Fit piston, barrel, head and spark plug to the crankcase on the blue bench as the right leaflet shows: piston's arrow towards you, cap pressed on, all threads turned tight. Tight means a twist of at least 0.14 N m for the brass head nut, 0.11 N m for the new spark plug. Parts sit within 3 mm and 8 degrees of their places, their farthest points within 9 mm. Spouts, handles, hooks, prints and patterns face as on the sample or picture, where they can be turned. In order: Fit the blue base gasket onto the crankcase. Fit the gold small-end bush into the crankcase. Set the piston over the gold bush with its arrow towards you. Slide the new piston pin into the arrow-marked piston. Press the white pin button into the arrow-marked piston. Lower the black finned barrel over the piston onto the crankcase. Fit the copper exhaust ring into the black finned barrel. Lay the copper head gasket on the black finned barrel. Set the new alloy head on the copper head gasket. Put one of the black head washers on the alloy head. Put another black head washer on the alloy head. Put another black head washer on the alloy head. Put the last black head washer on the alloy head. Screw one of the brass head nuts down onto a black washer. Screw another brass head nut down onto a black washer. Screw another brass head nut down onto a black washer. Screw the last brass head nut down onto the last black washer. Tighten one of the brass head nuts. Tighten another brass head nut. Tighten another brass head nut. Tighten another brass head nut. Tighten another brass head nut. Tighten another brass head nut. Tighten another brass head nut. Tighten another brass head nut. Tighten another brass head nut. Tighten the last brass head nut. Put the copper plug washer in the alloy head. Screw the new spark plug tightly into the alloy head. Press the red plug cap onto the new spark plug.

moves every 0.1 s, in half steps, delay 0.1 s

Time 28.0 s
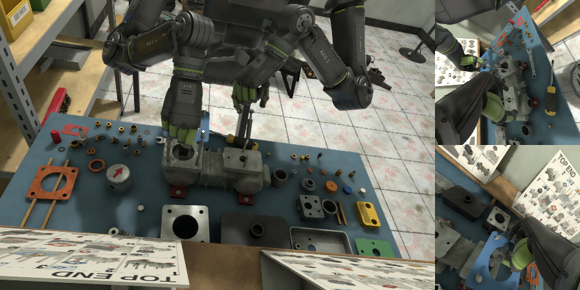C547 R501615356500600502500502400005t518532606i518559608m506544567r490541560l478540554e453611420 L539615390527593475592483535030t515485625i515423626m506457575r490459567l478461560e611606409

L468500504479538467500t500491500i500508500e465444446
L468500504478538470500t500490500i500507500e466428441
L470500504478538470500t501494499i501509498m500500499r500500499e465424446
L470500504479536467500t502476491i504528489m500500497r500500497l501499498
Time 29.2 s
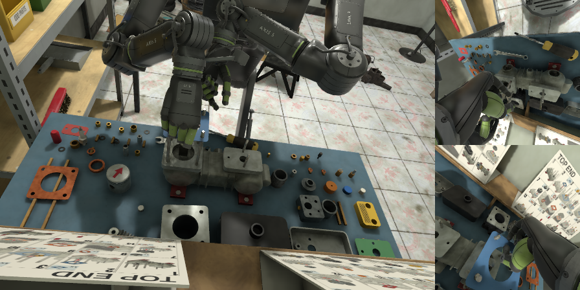C547 R500615356500600502500502400005t518532606i518559608m506544567r490541560l478540554e453611420 L518615388528537411560422486006t515469624i515438626m507457575r490460566l479461559e581579389

L476500503478538470500e476518513
L476500501477538468500e482516512
L475500499477538468500e484514511
L477500498479536467500e489514508
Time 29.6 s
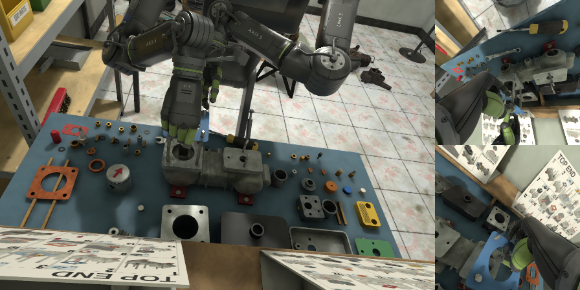C547 R500615356500600502500502400005t518532606i518559608m506544567r490541560l478540554e453611420 L512615387507517402534407487007t515469624i515438626m507457575r490459566l479461560e576583392

L477500498480536469500e493514507
L478500494480532473500e499512506
L478498484483526477500e505508503
L480498471489520484500e510506500
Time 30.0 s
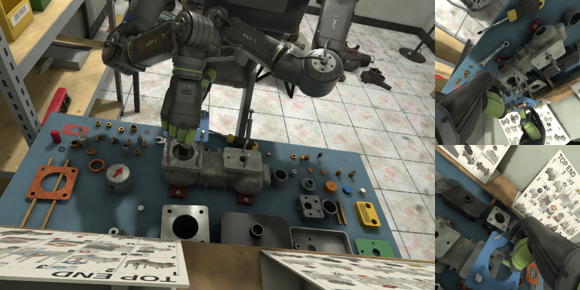C547 R500615356500600502500502400005t518532606i518559608m506544567r490541560l478540554e453611420 L505615386483503401509401495007t515469624i515438626m507457575r490459566l479461560e574586394

L484498458495510493500e515510501
L491496463e513512504
L497496482
hold
